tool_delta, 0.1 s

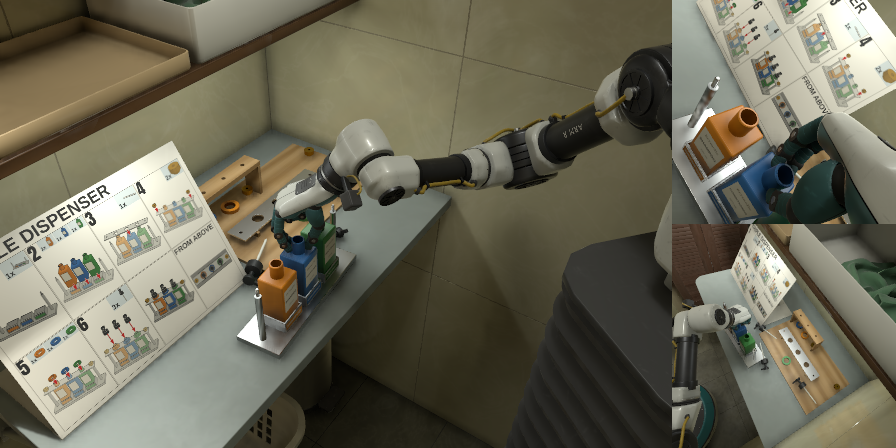R -67 673 771, -3 100 3, -100 -3 2, 15, tips 15 31 124, 23 63 125, 6 58 125, -10 43 56, -22 42 51. Base. Camera 808, 0 63 77, 100 0 0

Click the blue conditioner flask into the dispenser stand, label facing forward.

R499498512501500500485t501511497i499494498m500495498r500499500l500500500 B500500500
